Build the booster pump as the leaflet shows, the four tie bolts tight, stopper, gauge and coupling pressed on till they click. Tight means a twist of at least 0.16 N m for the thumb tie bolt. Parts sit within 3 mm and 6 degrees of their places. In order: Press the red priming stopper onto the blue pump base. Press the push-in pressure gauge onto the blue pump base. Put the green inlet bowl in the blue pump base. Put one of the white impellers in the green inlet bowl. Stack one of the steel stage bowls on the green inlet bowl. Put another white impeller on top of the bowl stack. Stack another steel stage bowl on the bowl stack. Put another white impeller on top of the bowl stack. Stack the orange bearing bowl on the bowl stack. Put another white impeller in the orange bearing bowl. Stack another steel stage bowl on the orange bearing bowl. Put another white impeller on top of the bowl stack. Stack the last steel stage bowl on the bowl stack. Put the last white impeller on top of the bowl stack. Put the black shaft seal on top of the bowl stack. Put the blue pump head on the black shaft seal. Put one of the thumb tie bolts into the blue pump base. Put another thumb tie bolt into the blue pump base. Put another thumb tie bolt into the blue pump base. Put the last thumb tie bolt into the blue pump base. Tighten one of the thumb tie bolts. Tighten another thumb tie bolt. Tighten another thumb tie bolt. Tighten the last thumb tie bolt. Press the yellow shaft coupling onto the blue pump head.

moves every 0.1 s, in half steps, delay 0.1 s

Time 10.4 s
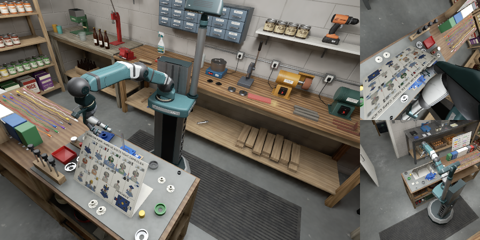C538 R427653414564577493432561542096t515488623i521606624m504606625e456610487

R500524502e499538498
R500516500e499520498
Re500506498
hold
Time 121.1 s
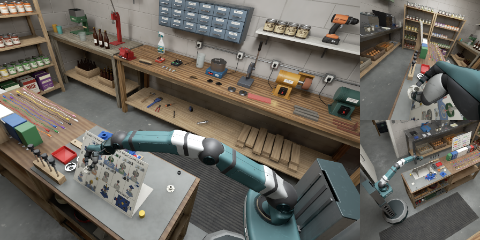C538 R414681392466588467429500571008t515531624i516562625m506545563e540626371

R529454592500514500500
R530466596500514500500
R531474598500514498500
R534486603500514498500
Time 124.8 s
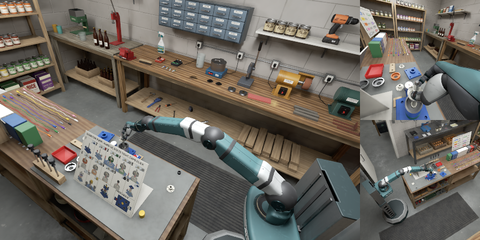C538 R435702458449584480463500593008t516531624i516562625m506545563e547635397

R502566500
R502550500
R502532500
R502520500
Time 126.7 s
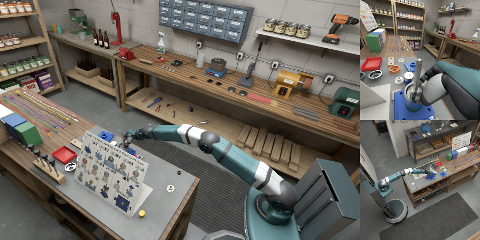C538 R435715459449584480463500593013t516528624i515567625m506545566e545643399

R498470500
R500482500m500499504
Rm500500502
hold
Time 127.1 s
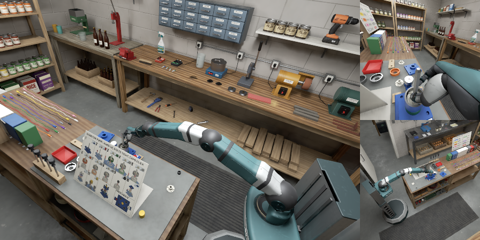C538 R435710458449584480463500593013t515527624i516567626m506544573e546640398

Rm500500501
R498496500
R498482500
R500466500
R502448500
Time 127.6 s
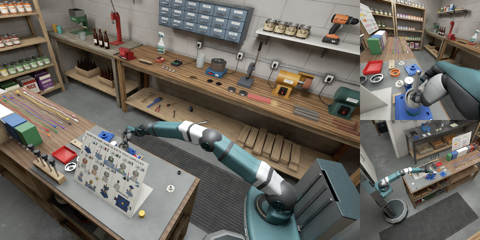C538 R435707459449584480463500593013t515527624i516567626m506543574e546639398

R502442500
R500446500
R500462500
R498478500
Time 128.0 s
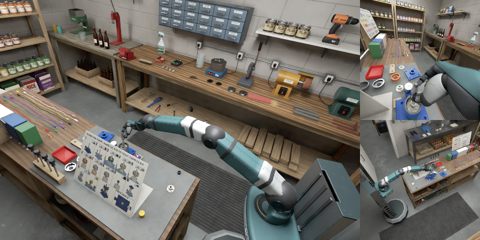C538 R435696459449584480463500593013t515527624i516567626m506543574e548634397

hold
hold
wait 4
R500496500
R500494500e500492500
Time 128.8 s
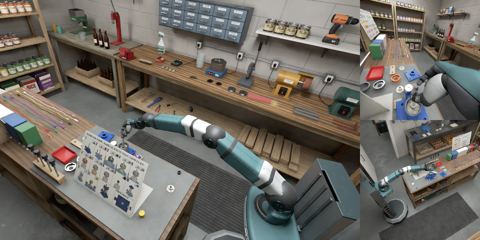C538 R435695459449584480463500593013t515527624i516567625m506543574e548633397

Re500494500
hold
hold
hold
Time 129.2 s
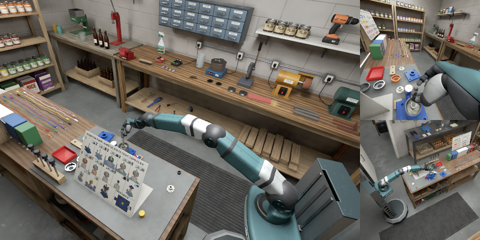C538 R435694459449584480463500593013t515527624i516567626m506543574e548632397

R502476499
R508454494500498498500
R528446472503494495500
R548452448506490493500
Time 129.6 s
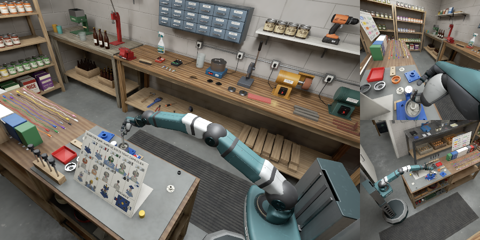C538 R436690458449584480463500593013t515527624i516567625m506543574e549629396

R564464433506486491500
R572478425507484489500
R573484423507484487500
R573484421507482487500
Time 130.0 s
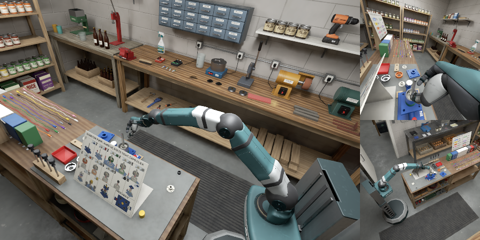C538 R448682445456587480455497589013t515527624i516567625m506543574e559609388

R573484421507482487500
R573484421507482487500
R573484421507482487500
R573486421507480487500
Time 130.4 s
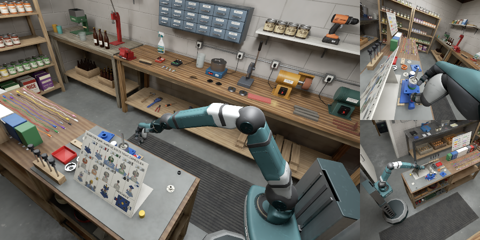C538 R465679430465592481444496583013t515527624i516567625m506543574e571594379

R572486419507480487500
R572484419507480487500
R571484421507480487500
R571484421507478489500
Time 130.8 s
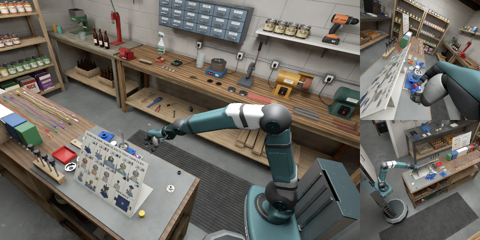C538 R481676413475595483433496574013t515527624i516567625m506543574e585585369

R572484419507478489500
R574484419507476489500
R574486419507476489500
R572486419507474489500
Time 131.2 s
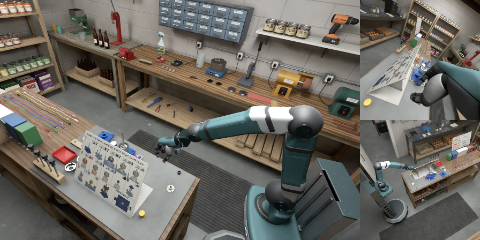C538 R497672397484598485422496562013t515527624i516567625m506543574e601579360

R569484420507474489500
R566484426507474489500
R552488439506478493500
R535494457503484495500
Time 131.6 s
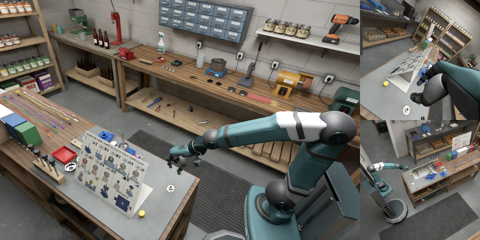C538 R512669382493599489411498546013t515527624i516567625m506543574e618578353

R516498475
hold
hold
hold
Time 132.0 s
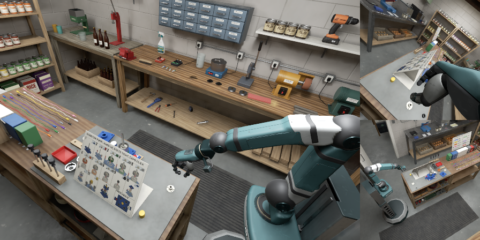C538 R517669376495599491408499540013t515527624i516567625m506543574e624579352

hold
hold
B499500498
B498500491
B495500481
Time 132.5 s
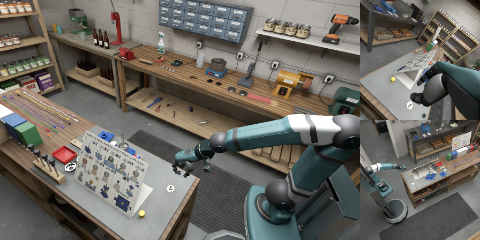C538 R518669376496599490409500540013t515527624i516567625m506543574e624578352

B492500471
R501498502 B489500461
B487501452
B484501443
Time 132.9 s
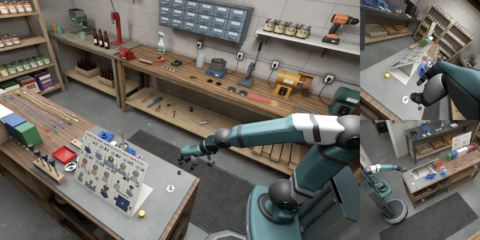C538 R524668386495599491413500549013t515527624i516567625m506543574e627578351

B482501437
R502500500 B481501431
B480501425
B478502421
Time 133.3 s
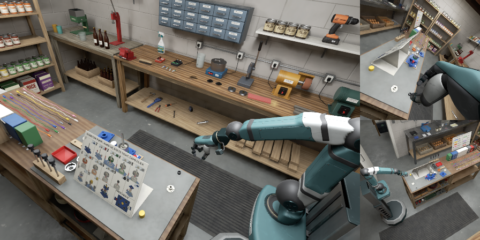C538 R540668403493599492424500565013t515527624i516567625m506543574e634578349

B477502418
B477502418
B477502419
B477502419
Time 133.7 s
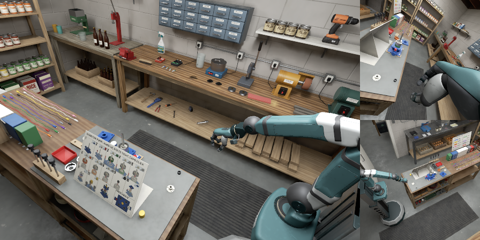C538 R564669420491599494442500581013t515527624i516567625m506543574e643578345

B478502421
B479502425
B481501431
B482501436
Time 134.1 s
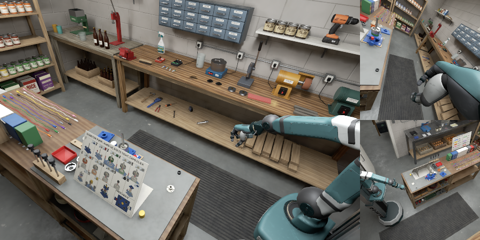C538 R591669430490599496462500592013t515527624i516567625m506543574e650578339

B484501442
B486501449
B489501459
B491500469
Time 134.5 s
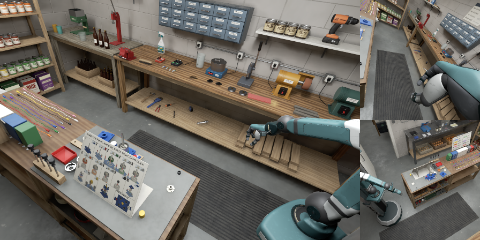C538 R610668433490599498477500597013t515527624i516567625m506543574e654578333

R500500500 B494500479
B497500488
R498500500 B501500493
B506500488
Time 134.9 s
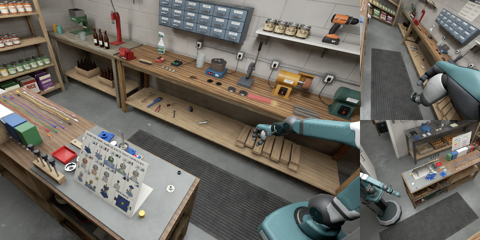C538 R617668434490599498483500598013t515527624i516567625m506543574e656579331

B513500477
R501502504 B520500464
R501502504 B527499452
B532499440
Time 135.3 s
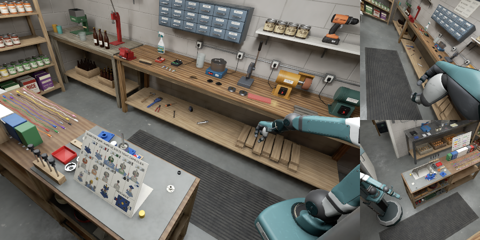C538 R623669442490599499490500600013t515527624i516567625m506543574e654578336

R501500502 B536498433
B540497427
B543497423
B544497421
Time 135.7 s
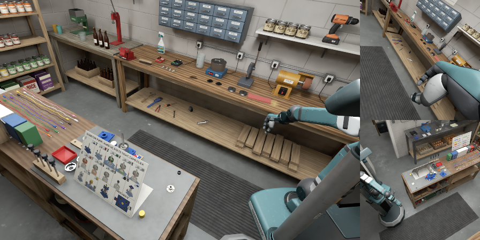C538 R641668462490600501511500599013t515527624i516567625m506543574e652578352

B543497421
B542497423
R543500492 B540497428
B536497433
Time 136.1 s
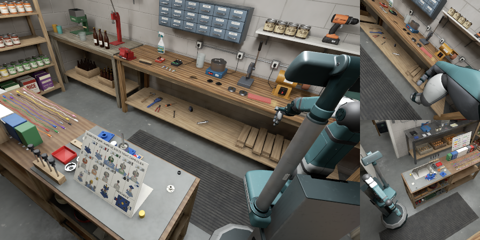C538 R665668480491600504533499594013t515527624i516567625m506543574e653578370

B532498442
B527499453
B520499464
R506498493 B512499476
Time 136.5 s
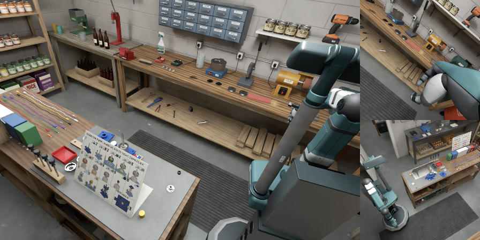C538 R689668489491600505547500588013t515527624i516567625m506543574e658578386

R508502500 B506500489
B503500500
R493502502 B505500506
B509500510
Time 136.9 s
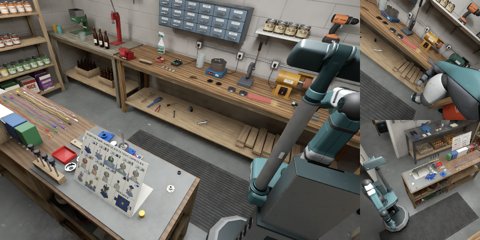C538 R694668489491599505550500587013t515527624i516567625m506543574e660578390

B514500514
B519500519
B524500523
B527500524
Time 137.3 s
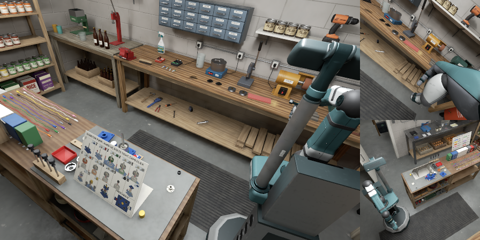C538 R692668497491599505546500589013t515527624i516567625m506543574e661578394

B529501526
B533501530
R497502503 B537501533
B541501536
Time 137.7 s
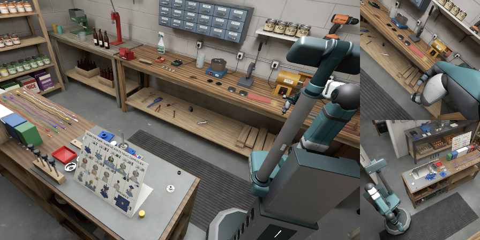C538 R686668512490599505539499592013t515527624i516567625m506543574e664578407

B545501540
B549502543
R499504506 B551502547
B555502549
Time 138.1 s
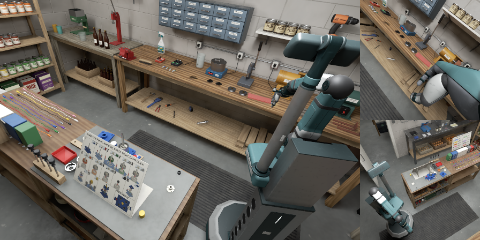C538 R675668534490599503527500596013t515527624i516567625m506543574e666578426

B559502549
B564503554
B564503557
B565504559
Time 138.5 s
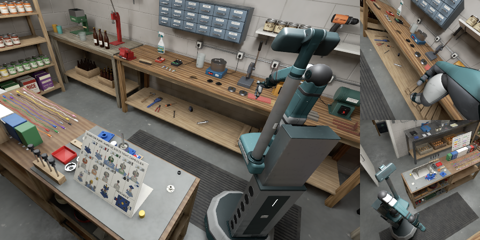C538 R654668559490600502512500599013t515527624i516567625m506543574e665578449

B567504561
R533508516498498501500 B569504562
R534504502 B573504563
B573505566
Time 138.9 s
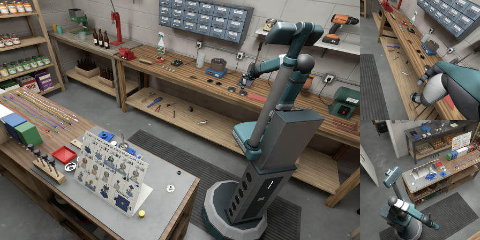C538 R633670587489599498494501600013t515527624i516567625m506543574e660578477

B574505566
B575505566
B576505566
B577505568
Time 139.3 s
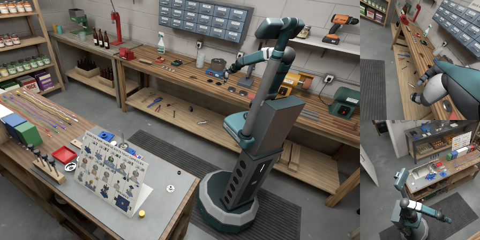C538 R600668607490599497474500597013t515527624i516567625m506543574e649578504

B578505568
B578505568
B577505567
B577505567
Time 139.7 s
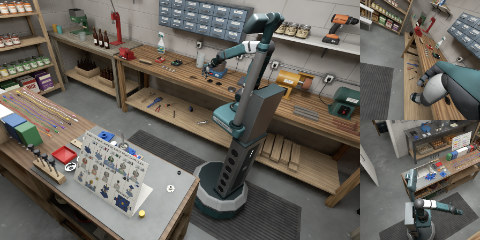C538 R563668623491599495455500589013t515527624i516567625m506543574e631578532

B576505567
B576505566
B575505566
B573505564
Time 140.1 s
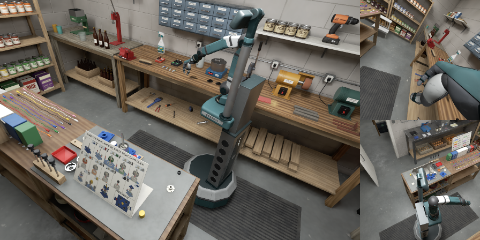C538 R524668630492599493438500578013t515527624i516567625m506543574e609578556

B572505563
B570505560
B569505559
B565504556
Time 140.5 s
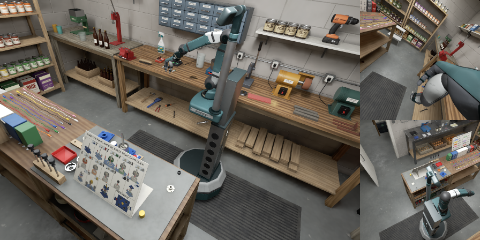C538 R486668630493599492424500565013t515527624i516567625m506543574e584578574

B563504553
B561504552
B558504550
B555503547
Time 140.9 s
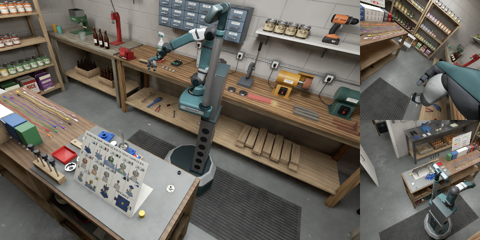C538 R454668624495599491414500551013t515527624i516567625m506543574e559578585

B552503543
B549503540
B546502537
R500502500 B542502532
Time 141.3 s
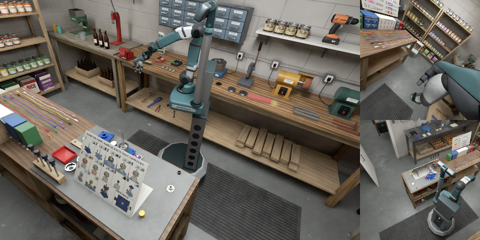C538 R428668615496599490408500539013t515527624i516567625m506543574e537578591

B538502530
B534501526
B530501521
B526501519
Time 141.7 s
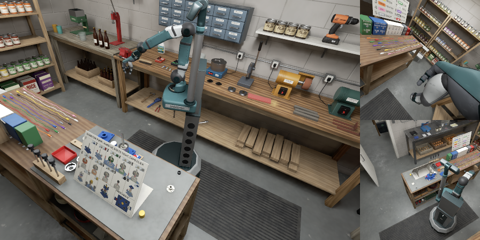C538 R410668607497599490405500530013t515527624i516567625m506543574e520578593

B522501516
R502502500 B518501512
B514500509
B510500506
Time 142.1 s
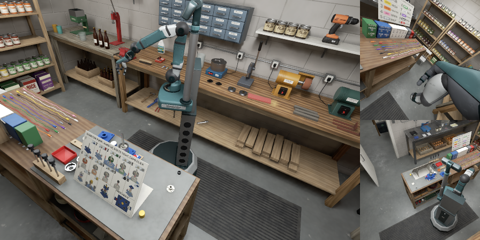C538 R401668601498599490403500525013t515527624i516567625m506543574e510578594

B506500505
B502500505
B503500510
B506500521
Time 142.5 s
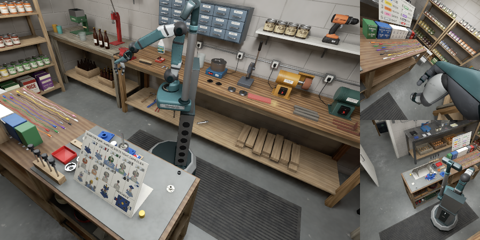C538 R398668600498599490403500524013t515527624i516567625m506543574e507578594

B511501531
B514501540
B518501548
R500502498 B521501556
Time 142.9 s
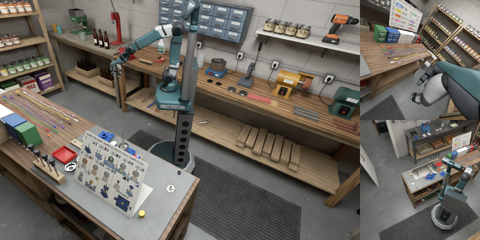C538 R393668588499599490401500514013t515527624i516567625m506543574e503578594

B524502563
B525502569
B527502573
B528502576
